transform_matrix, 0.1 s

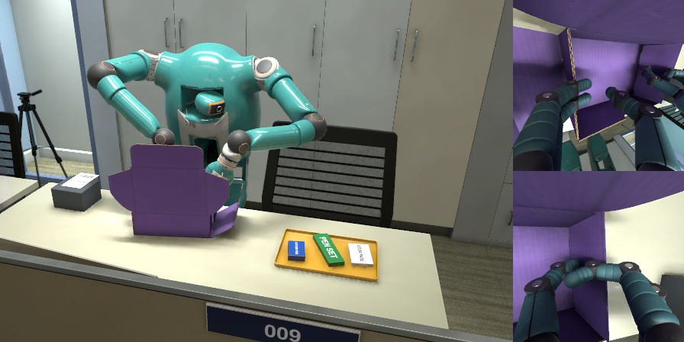R 549 -106 60, 35 -29 -89, 9 -94 34, 26, tips 0 -37 146, 12 -22 98, -12 33 147. L 516 96 85, 9 -48 -87, 6 -87 49, 20, tips 0 19 146, 12 -18 147, -12 -18 147. Base. Camera 1747 441 762, -90 -13 -41, -15 99 2
right matrix: 0.932 0.093 0.350 0.549 0.202 -0.936 -0.289 -0.106 0.301 0.340 -0.891 0.060; gripper: 0.026; thumb: 0.000 -0.037 0.146; index: 0.012 -0.022 0.098; middle: -0.012 0.033 0.147
left matrix: 0.994 0.059 0.094 0.516 0.097 -0.872 -0.480 0.096 0.054 0.486 -0.872 0.085; gripper: 0.020; thumb: 0.000 0.019 0.146; index: 0.012 -0.018 0.147; middle: -0.012 -0.018 0.147
base: 0.000 0.000 0.000

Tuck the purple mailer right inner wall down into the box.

right matrix: 0.930 0.084 0.357 0.550 0.244 -0.870 -0.429 -0.107 0.275 0.486 -0.830 0.062; gripper: 0.012; thumb: 0.000 -0.033 0.145; index: 0.012 -0.022 0.100; middle: -0.012 0.032 0.146
left matrix: 0.995 0.064 0.082 0.516 0.096 -0.868 -0.486 0.097 0.040 0.492 -0.870 0.075; gripper: 0.028; index: 0.012 -0.033 0.150; middle: -0.012 -0.020 0.147
